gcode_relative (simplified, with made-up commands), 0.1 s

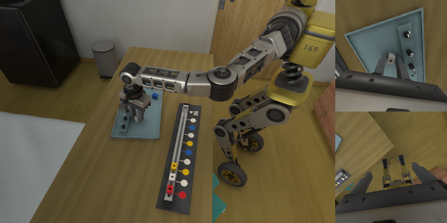R 341 -16 300, 0 0 -100, 0 -100 0, 110. L 382 614 32, 0 0 -100, 100 8 0, 28. Base. Camera -30 984 641, 39 -56 -73, -81 -59 1

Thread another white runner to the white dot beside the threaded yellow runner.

T2 G91 G1 X0.2 Y-0.2 Z-0.3 A0.0 B0.0 C0.0 S0.0
